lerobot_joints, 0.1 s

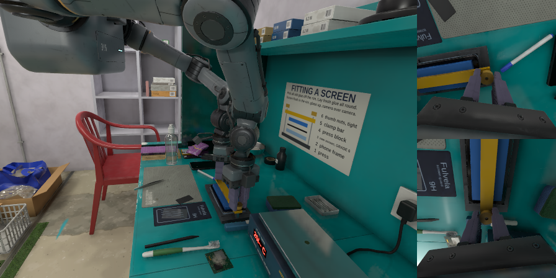R joints 86 24 -126 91 -52 -4 -137, 459 -159 807, 0 0 -100, 92 40 0, 24. L joints 65 13 -95 82 -76 -22 148, 425 29 806, -1 0 -100, 17 99 0, 25. Torso joints 465. Base. Camera 319 -706 1185, 8 95 -31, 100 -7 4
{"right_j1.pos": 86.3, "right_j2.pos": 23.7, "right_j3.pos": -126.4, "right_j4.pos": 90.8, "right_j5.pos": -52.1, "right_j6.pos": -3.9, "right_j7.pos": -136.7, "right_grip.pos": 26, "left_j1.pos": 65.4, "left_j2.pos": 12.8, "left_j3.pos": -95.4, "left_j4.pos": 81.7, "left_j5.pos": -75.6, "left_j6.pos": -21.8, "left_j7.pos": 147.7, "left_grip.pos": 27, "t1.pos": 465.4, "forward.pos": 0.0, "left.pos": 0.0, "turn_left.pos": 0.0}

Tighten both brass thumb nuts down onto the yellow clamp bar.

{"right_j1.pos": 85.0, "right_j2.pos": 24.7, "right_j3.pos": -123.7, "right_j4.pos": 90.5, "right_j5.pos": -54.2, "right_j6.pos": -4.9, "right_j7.pos": -125.5, "right_grip.pos": 0, "left_j1.pos": 69.0, "left_j2.pos": 12.1, "left_j3.pos": -100.6, "left_j4.pos": 82.6, "left_j5.pos": -72.6, "left_j6.pos": -18.2, "left_j7.pos": 137.6, "left_grip.pos": 0, "t1.pos": 463.5, "forward.pos": -0.2, "left.pos": -0.1, "turn_left.pos": 0.0}
